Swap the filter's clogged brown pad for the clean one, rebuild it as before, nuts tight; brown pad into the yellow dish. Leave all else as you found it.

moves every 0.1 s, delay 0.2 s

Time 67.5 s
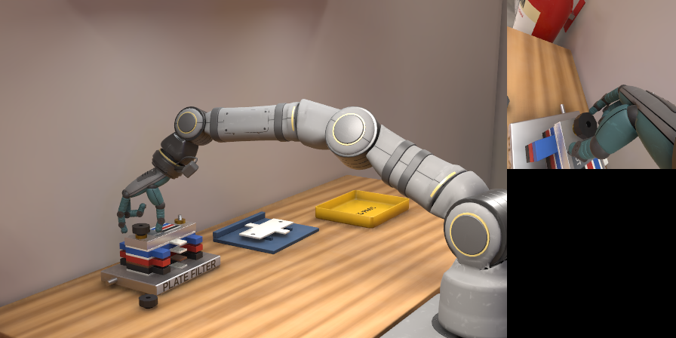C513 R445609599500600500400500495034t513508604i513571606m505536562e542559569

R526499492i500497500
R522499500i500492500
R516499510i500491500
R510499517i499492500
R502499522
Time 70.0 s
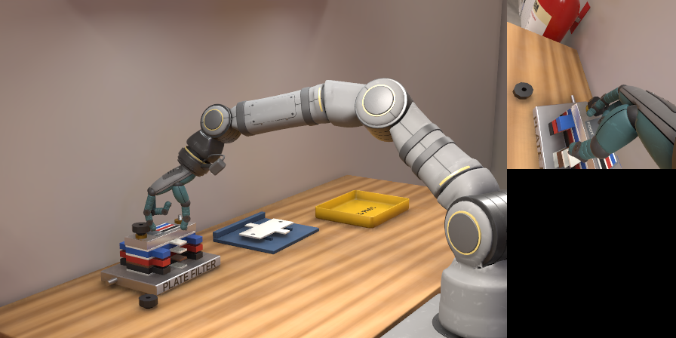C513 R456608601500600500400500494028t513508604i515561605m505536562e551552572

R481501501i498510501
R485501492i499511500
R490501484i500510500
R498500480i501508500
R505499477i502505500
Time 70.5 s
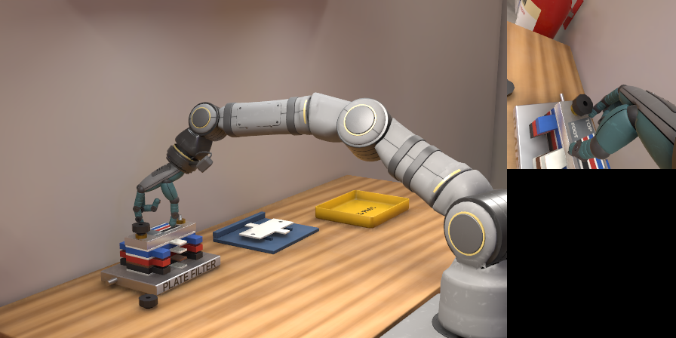C513 R449608604500600500400500495032t513508604i511569605m505536562e544558571

R512499480i503500500
R517499484i503495500
R519500492i502492501
R519500500i501489501
R515499509i500489501
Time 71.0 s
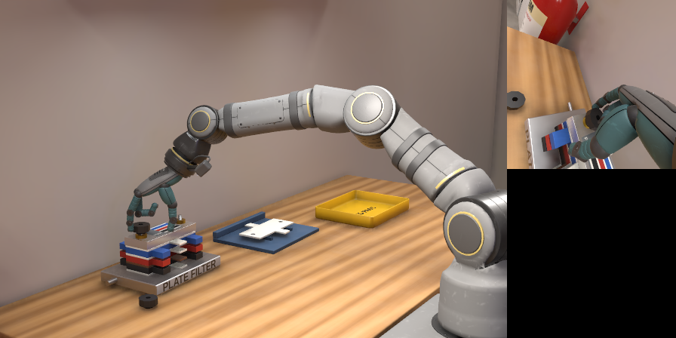C513 R452608596500600500400500495038t513508604i513580604m505536562e550550569

R510499516i500489500
R503500521i499491500
R495500524
R489500523i498499500
R483501518i497504500
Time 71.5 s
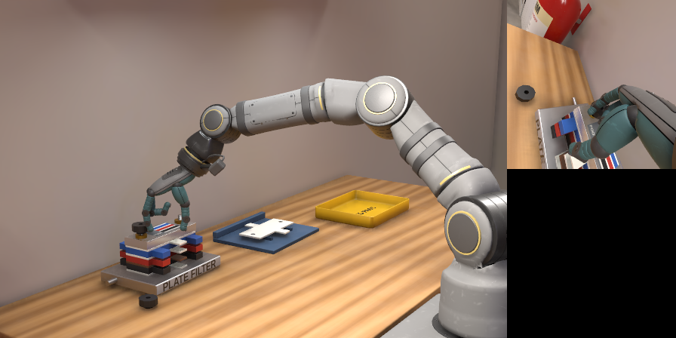C513 R456608599500600500400500494030t513508604i515564605m505536562e552550571

R481501510i497508500
R481501501i498510500
R485501496i499512500
Ri500511500
R496500496i501508500
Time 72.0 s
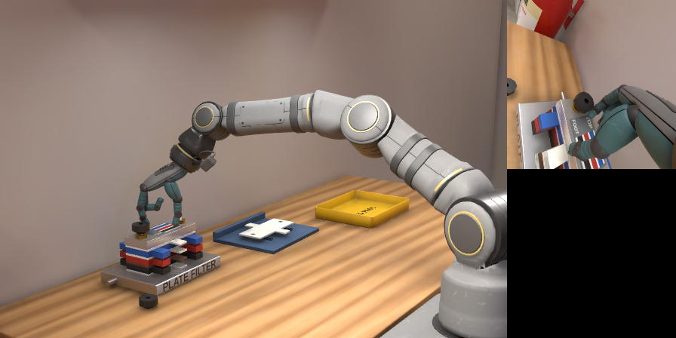C513 R450608605500600500400500495030t513508604i511565605m505536562e544558571

Ri501505500
Ri501499500
Ri501496500
R500499500t500502500
R500499494
R500499487t500507500i500493501m500500499
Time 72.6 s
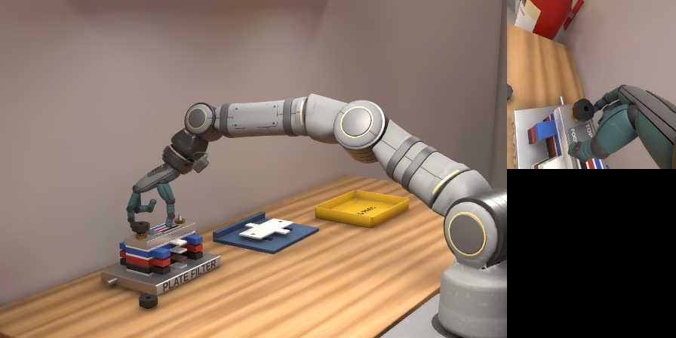C513 R449608604500600500400500495034t513508604i513573605m505536562e544559571

R504499481t501510499i501489500m500500497
R509499478t501510499i502488500
R516499481i503486500m500500497
R521499487t500503500m500500497
R522499497t499491501i500493500m500500503
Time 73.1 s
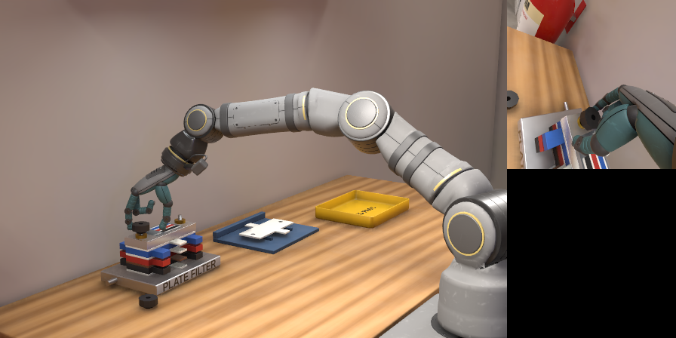C513 R449608597500600500400500495025t514519604i513576605m505536559e547553569

R519499506i499496500
R512499513
R506500518i499501500
R498500521i499502500
R492500523
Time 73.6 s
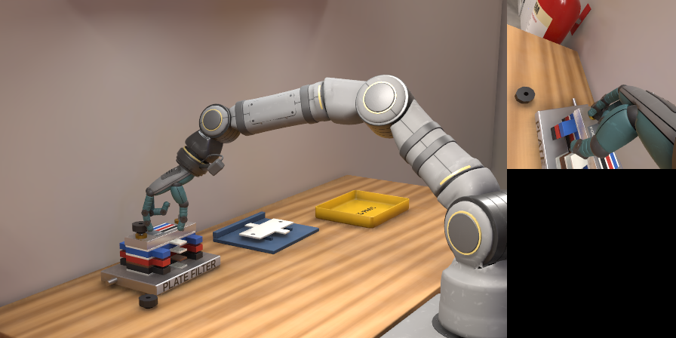C513 R456607598500600500400500494028t513510605i514566606m505536562e552549570

R486500520i498506500
R481501513i498508500
R481501504i498509500
R482501496i499510500
R488500488
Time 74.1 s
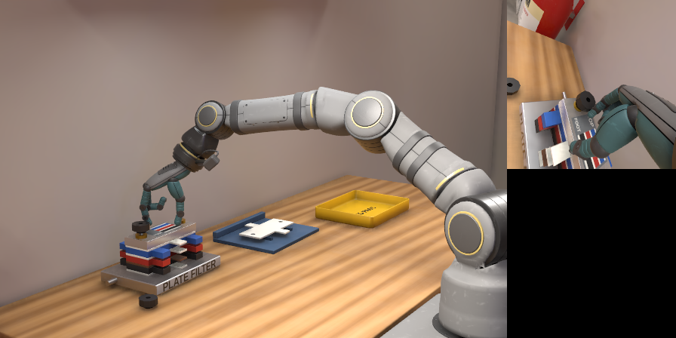C513 R452607605500600500400500495029t512510605i511566605m505536562e546557572

R494500482i501504499
R502499480i502500500
R508499478i502498500
R515499481i503494501
R519499487i503490501
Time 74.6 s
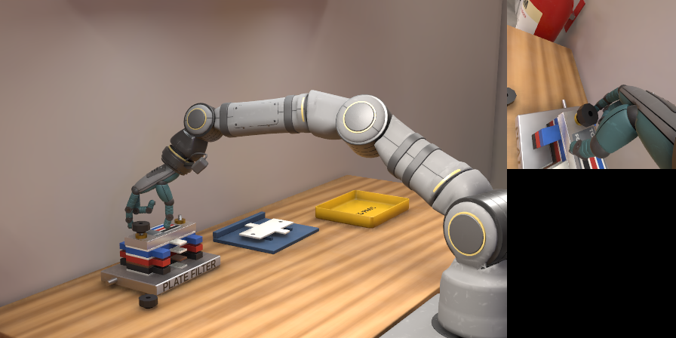C513 R449608599500600501400500495035t512510605i511578604m505536562e546555570

R520499496i502488501
R519499505i501487500
R513499514i500489500
R507500518i500493500
R498500520i499501500
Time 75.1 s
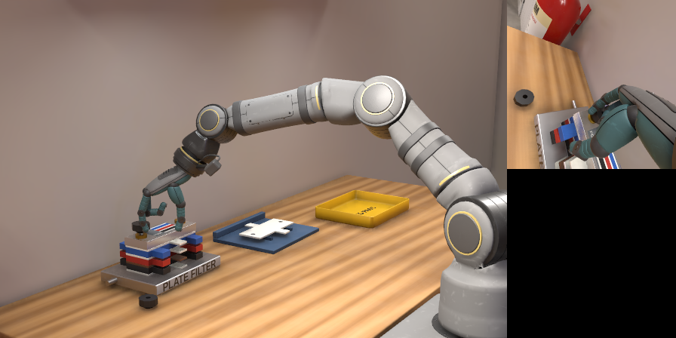C513 R456607597500600501400500495029t513509605i514566605m505536562e552548569

R492500521i498504500
R486500517i498506500
R482501512i499508500
R481501503i499508500
R483500496i500507500
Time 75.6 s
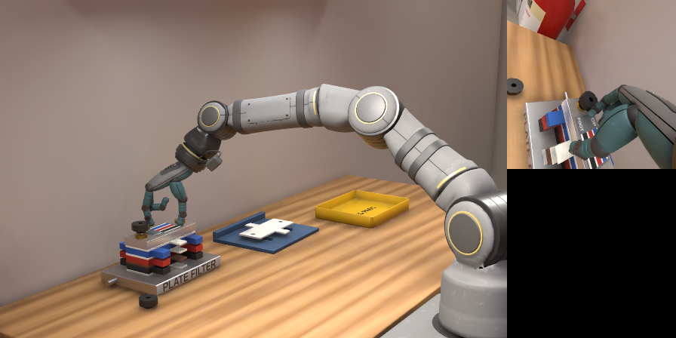C513 R453607605500600500400500495029t513510605i512566605m505536562e548555572

R489500488
R494500482
R495499475i501499500
R492499473
R489500487i501495501
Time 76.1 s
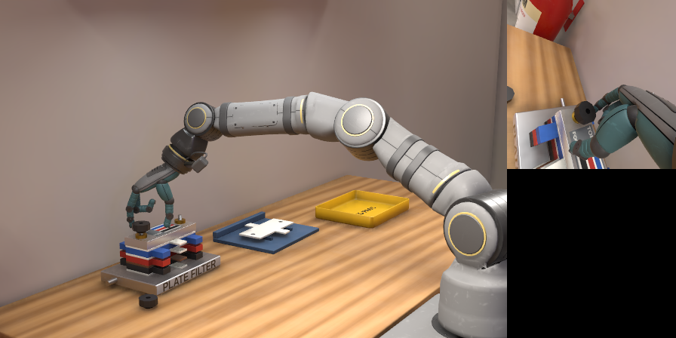C513 R448607600500600500400500495034t513510605i512575605m505536562e544557570

R488502506499504500500t500503500
R491503514500523500500t500504500i500495500
R495502511500540500500t500504500
R499499504t500504500i500496500
R501498502500515501500t500504500i500495500
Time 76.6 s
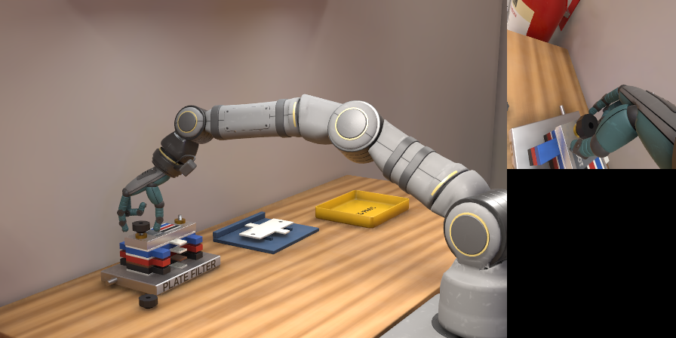C513 R444608599501600500401501513027t513513605i513568605m505536562e541556566

R501498502500496501500t500504500i500495500
R500499502500486501500t500504500i500495500
R500498501500483501500t500504500i500495500
R500498500500482500500t500504500i500495500
R501497501500483500500t500505500i500495500
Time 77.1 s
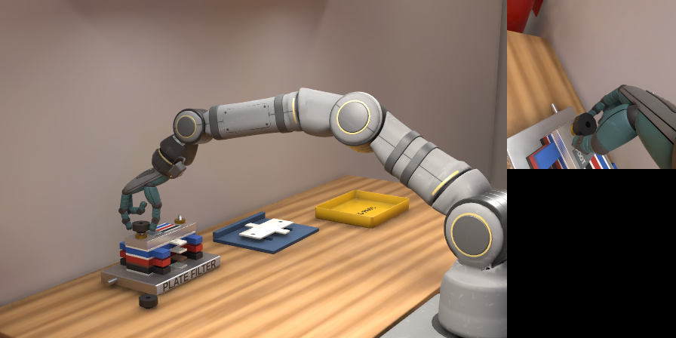C513 R444608600500600500402500517019t513518605i513561605m505536562e541555565

R501497500500484500500t500502500i500498500
R501498501500488500500t500505499i501494499m500500499
Rt500509497i501490497m500500497
Rt501511497i502488497
Rt501512497i501488497m500500497
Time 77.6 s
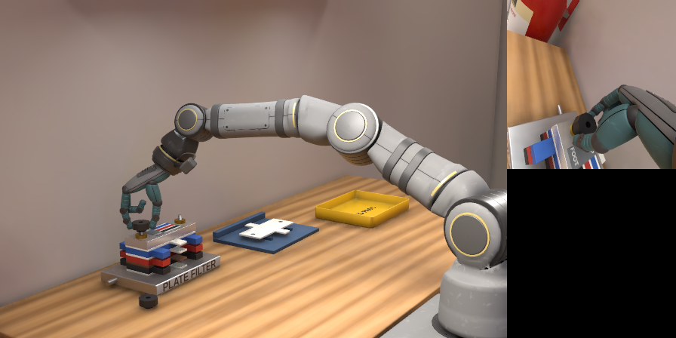C513 R444607600500600500400500498016t513519605i513559605m506537561e540560568

Rm500500497
hold
R500496500m500500497
R500490500
R500485497500501500500
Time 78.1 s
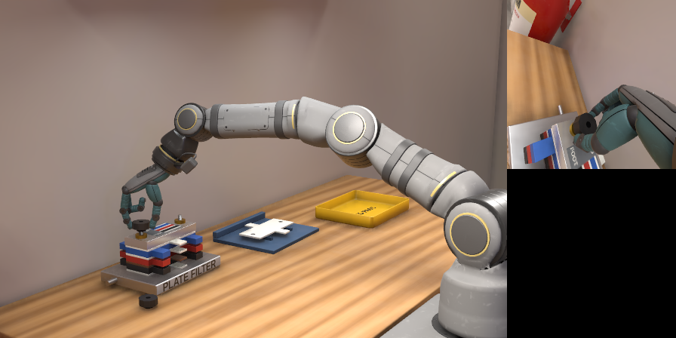C513 R444607600500600500400500497016t513519604i512559605m506537557e540560568

R500482492500503500500m500500498
R498486481500507500500
R496494467500512500500e510472487
R494505453500517500500m500501498e509467478
R493516443500520500500e505467468
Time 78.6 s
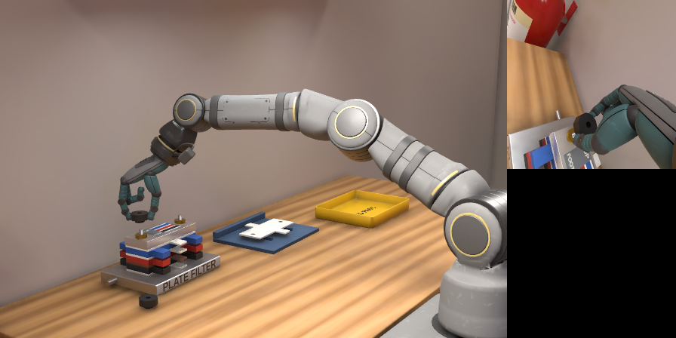C513 R443602595500600500400500503016t513519604i512559605m506537554e541555565

R493524437500522500500
R493529436500523501500
R493533437500523501500
R493536440500522501500
R493539446500520500500
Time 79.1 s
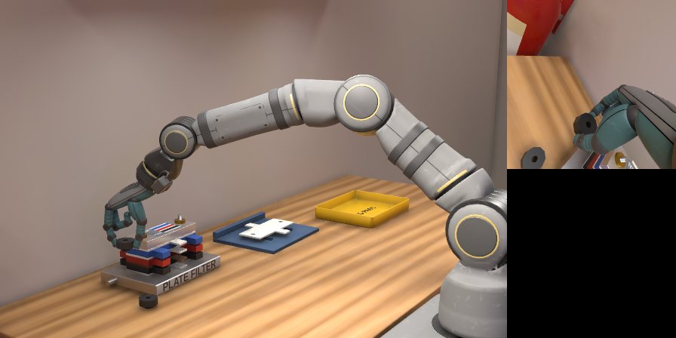C513 R440611571500600500405500532016t513519604i512559605m506538553e540544550

R494541453500518500500
R496541465500514500500
R498538477500509500500
R499530488500505500500
R500521495
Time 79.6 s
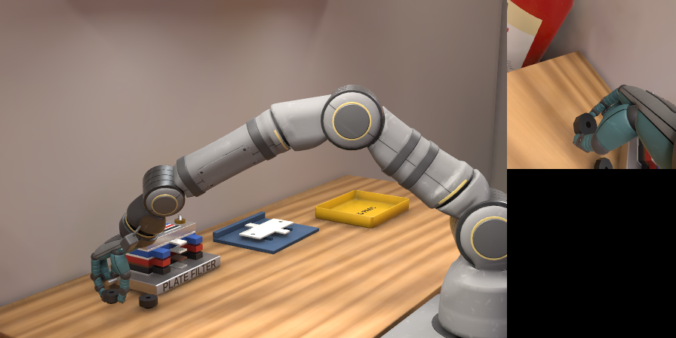C513 R438628553500600500415500553016t513519604i512559605m506538553e532548533

R500512499
hold
R500502501
hold
hold
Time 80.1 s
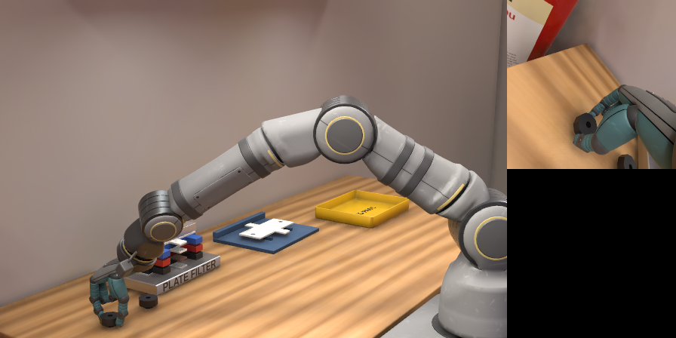C513 R437633551501600500416500555016t513519604i512559605m506538553e530551531

hold
Rt500506499i501494499
Rt500499500i500499500
Ri500501500
Rt500498500i500502500
Rt500498500i500502500
Rt500497500i500503500
Rt500497500i500504500
Rm500499504
Rm500498506
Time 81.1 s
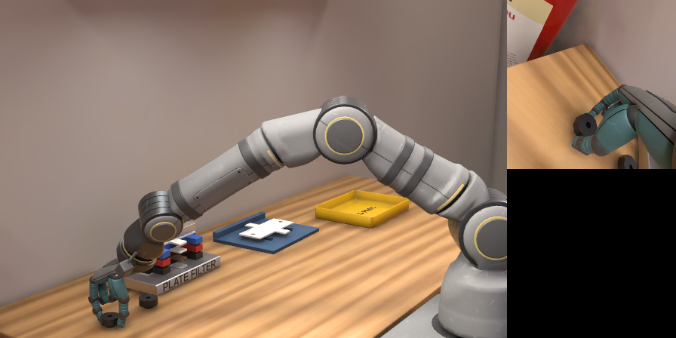C513 R437634551501600500416500555022t512515604i512563605m506538553e530551531

Rm500499506
R501496501t500495500i500505500m500500505
R501490502m500501504
R502480507
R504470515m500500502
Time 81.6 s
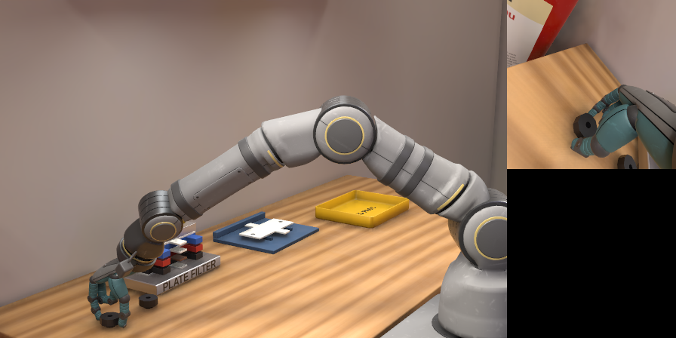C513 R437633551500600500416500555028t512511604i512568605m506536560e531551532

R506462525
R509459536
R511459546
R513461555
R514464560
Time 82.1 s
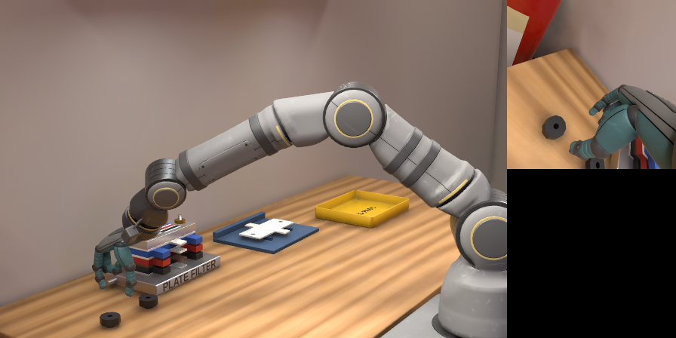C513 R440619562500600500416500555031t512509604i512569605m506536562e536545537

R515467563
R515470565
R515471566
R515475566
R515478565500500501500
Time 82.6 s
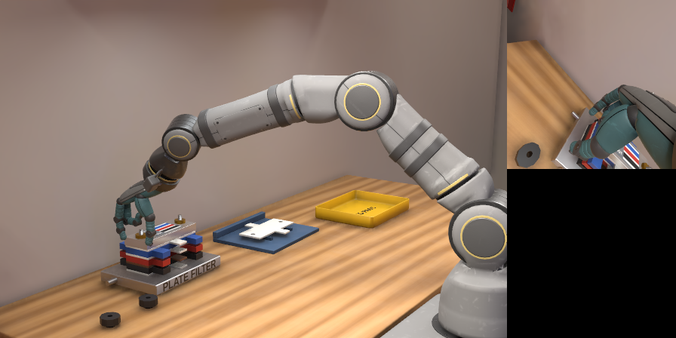C513 R446606586501600500416500555031t512509604i512569605m506536562e541543549

R514487560
R512498550
R509507536
R506513522500500500500
R503513511
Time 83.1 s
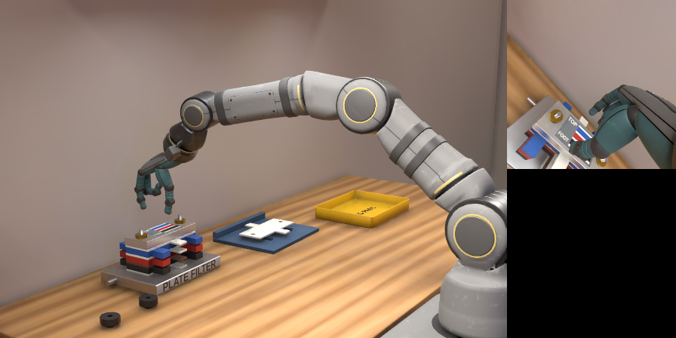C513 R451601609500600500416500555031t512509604i512569605m506536562e543547559

hold
hold
R500501500
hold
R500500500
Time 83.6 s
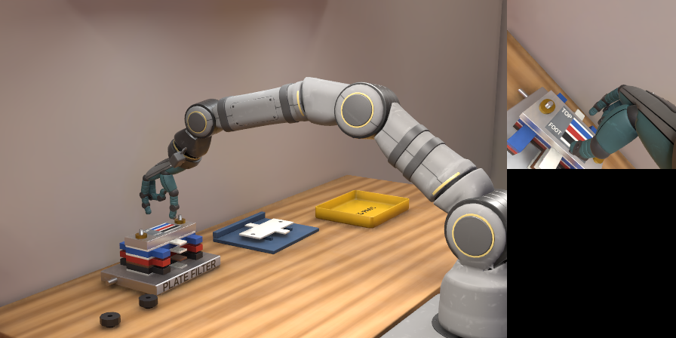C513 R452605611500600500416500555031t512509604i512569605m506536562e543549561

hold
Rt500495500i501507499m499501504
Rt500481499i502521496m498511521
Rt499469492i504533489m498539534
Rt499466487i505533486m498566526
Rt501475485i504522488m500565508
hold
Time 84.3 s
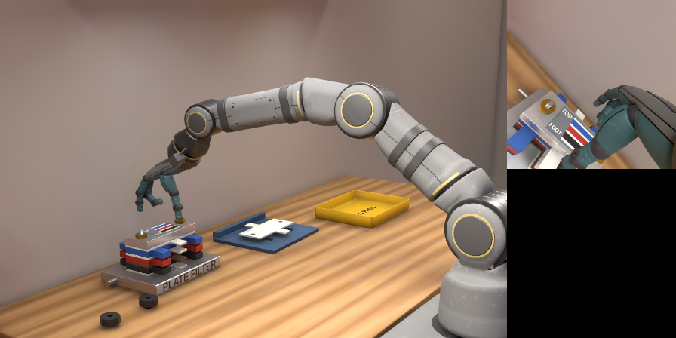C513 R452605611500600500416500555081t512482600i516599597m503568597e543549561

hold
Rm500505497
Rt500502502i500497503m500497503
R500505500t500508507i500491507m500491507
R500511500t500511509i500487509m500488509
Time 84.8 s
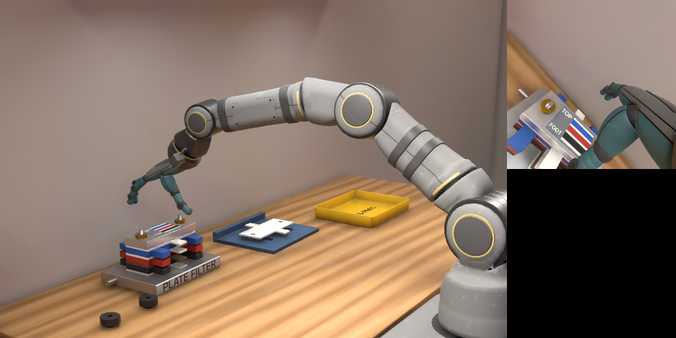C513 R452605611500600500416500555081t513469589i518609590m504610591e543549561

R500520500500501500500t500510507i500486509m500488508
R501526501t500507505i500488508m500488508
R500524501t500505502i500489506m500488505
R501520501t500504502i500488504m500488503
R500511500t500505502i500487502m500488501
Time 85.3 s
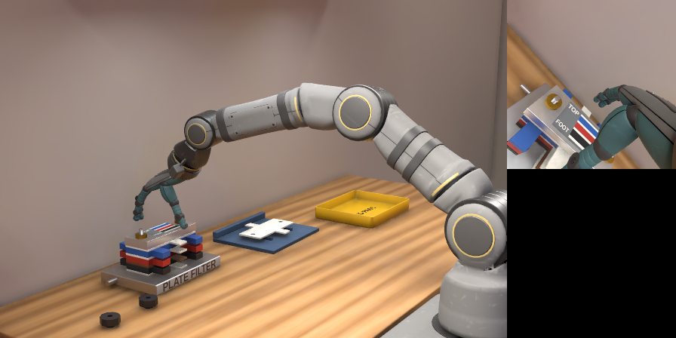C513 R452612611500600500417500555081t513482599i518592603m504592604e542550561

Rt500507504i500492501m500493501
Rt500507503i500495500m500494500
Rt500504502i500495500m500494500
Rt500504501i500495500
Rt500505501i500495500m500495500
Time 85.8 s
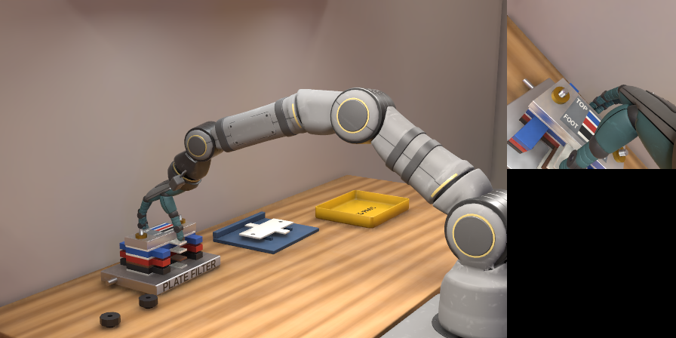C513 R451615611500600500417500555076t513490603i518578605m504579605e542551561

Rt500509501i500495500m500495500
Ri500495500m500495500
Rt500506500i500495500m500495500
Rt500505500i500499500m500495500
Rt500505500m500498500
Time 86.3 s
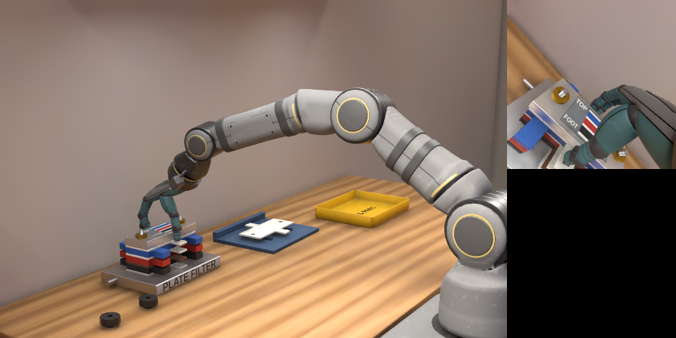C513 R451615611500600500417500556058t513500604i517571605m504571605e542551561

Rt500505500m500501500
Rt500505500
Rt500505500
Rt500506500i500496500m500498500
Rt501519499i500487499m500493499
Rt502531495i500479497m500489499
Rt502535493i500477496m500488498
Rt502536492i499476495m500487498
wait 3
R501493501
R501486501
R501477501
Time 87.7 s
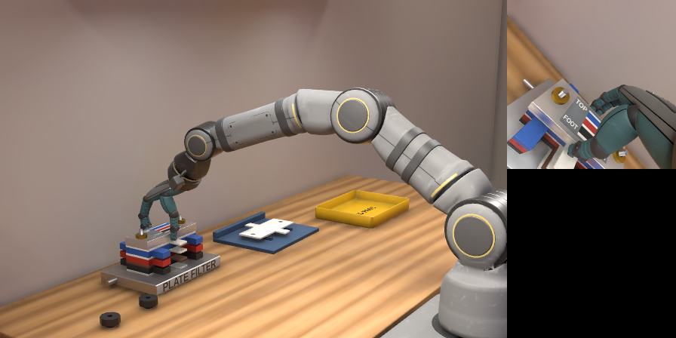C513 R451615611500600500417500555050t513507605i517569605m504570605e542551561

R501470500
R502467498500499500500
R504466496500498500500
R509472490500494500500
R515481482500490500500
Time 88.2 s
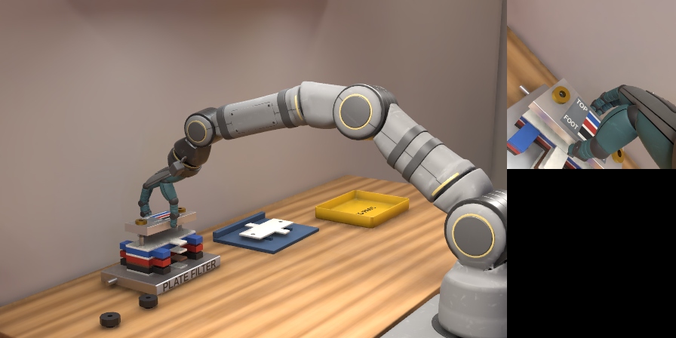C513 R452606611500600500417500555050t512507605i517569605m504570605e543548560

R524496471500485500500
R532509461500480500500e538470497
R538523454500477500500
R540532451499475500500
R538539453499476500500
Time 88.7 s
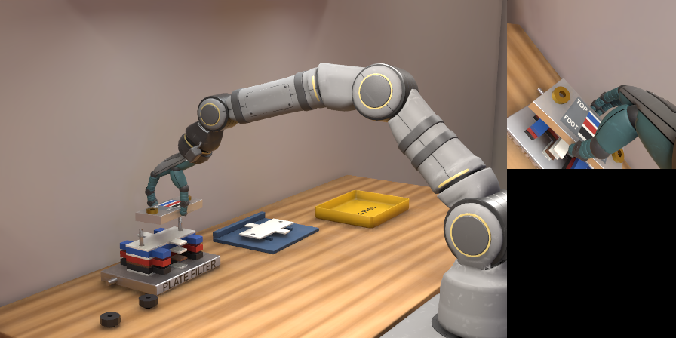C513 R459603601500600500408500540050t512507605i517569605m504570605e555538559

R535544457499478500500
R529548464500482500500
R523549472500486500500
R515546481500490499500
R509540489
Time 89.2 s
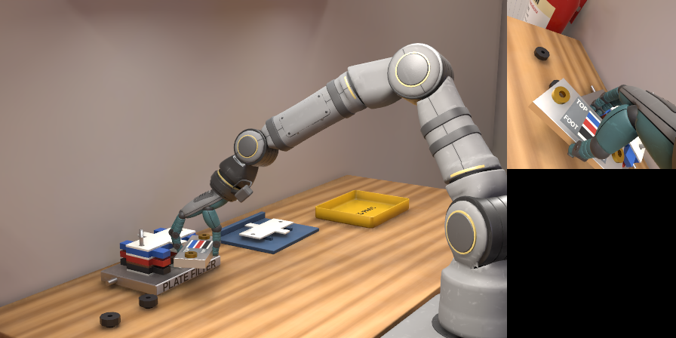C513 R473620584499600500401499510050t512507605i517569605m504570605e565535562

R505529494
R502518497499499500500
R501508500
hold
hold
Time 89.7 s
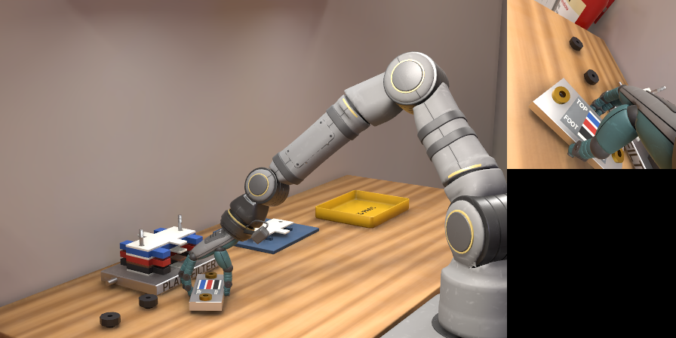C513 R476633579500600500400500503050t512507605i517569605m504570605e563539567

hold
R500500500t503528495i500482497m500491498
Rt501510500i500494500m500497500
Rt500499500i500501500m500501500
Rt500499500i500501500m500501500
Rt500499500i500502500m500502500
Rt500498500i500502500m500502500
Rt500495500i500506500m500506500
Rt500497500i500505500m500506500
R501499501i500504500m500507500
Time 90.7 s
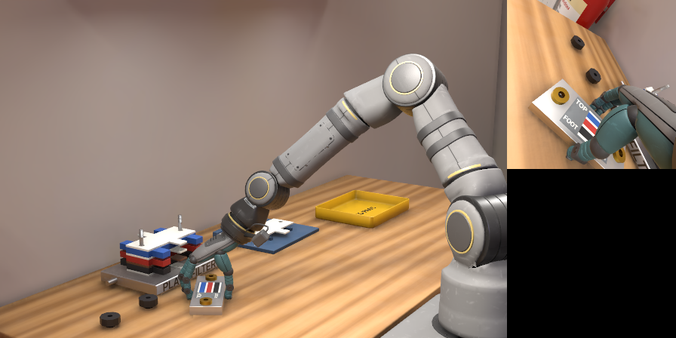C513 R476634579500600500400500503058t512502605i517573605m504573605e563539567

R500493501t500495500i500507500m500512499
R500484501t500494500i500507500m500510499
R497470503500501500500m500504500
R495457507501503500500m500499500
R490449513501507500500
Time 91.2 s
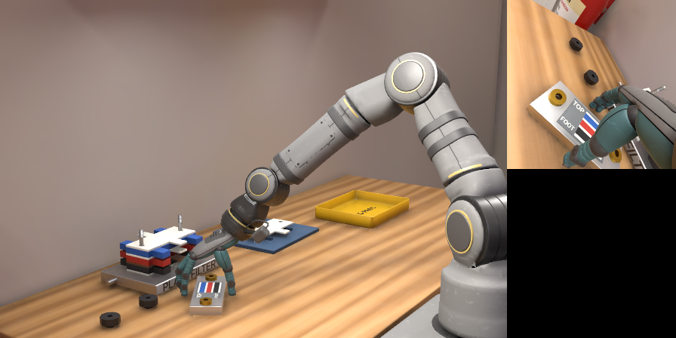C513 R476630580500600500400500503077t512495605i517583605m504586605e564538565

R486446519501510500500t500497499i500504499m500502500
R479448527501514500500t500492497i500509497m500509499
R472450535501518500500t500486494i500514494m500514495
R465455544502522500500t500483491i500517490m500517491
R461461549503524500500t499485491i500514491m500514491
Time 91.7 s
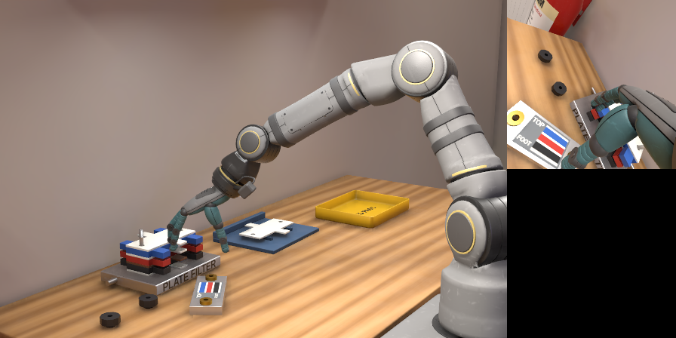C513 R470610588500600501402500518081t512488602i518591603m503592604e563533558

R460471550503525500500
R462482548503524500500t501496496
R469497539503520500500t501499499
R478510529503515500500
R487518517502509500500
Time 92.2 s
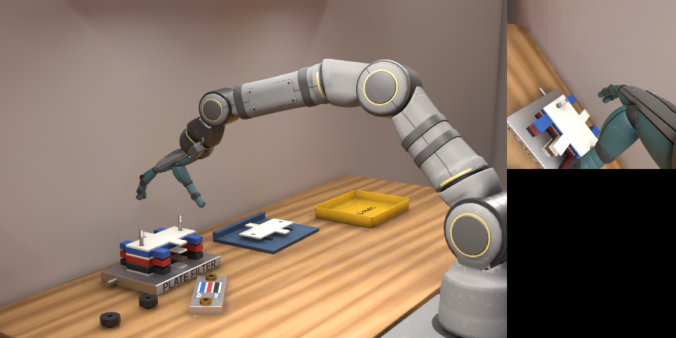C513 R455598607501600504412500548081t513473593i518605594m503606595e548543559

R493520509
R497515504
hold
hold
hold
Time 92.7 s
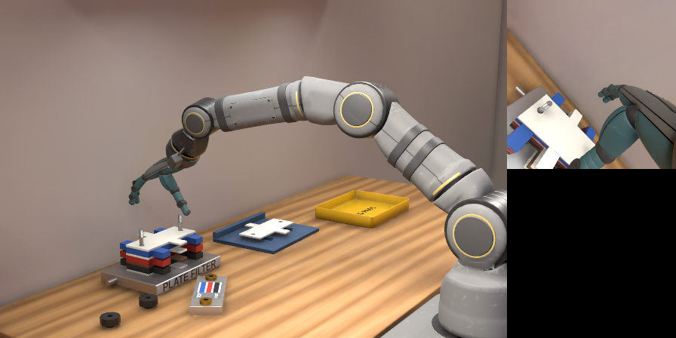C513 R451605611502600505417499555081t513474594i518605594m503606595e543548560

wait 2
R501504501
R501510501
R501519501
R501526500
R501530500
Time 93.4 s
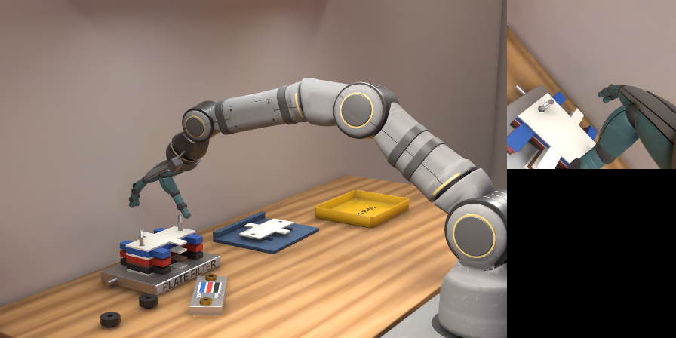C513 R452607612502600505416499555081t513474594i518605594m503606595e542549560

R500530500
R500524500
R500518500
hold
hold
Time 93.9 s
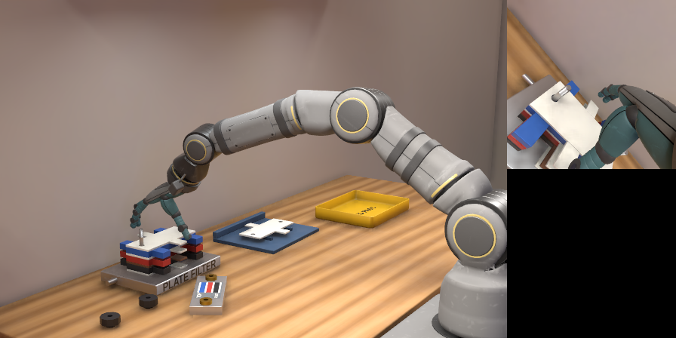C513 R452618612502600505416499555081t513474594i518605594m503606595e541551561

hold
Rt500503501i500496502m500497502
Rt500505503i500494504m500495504
Rm500495504
Rt500502502m500495504
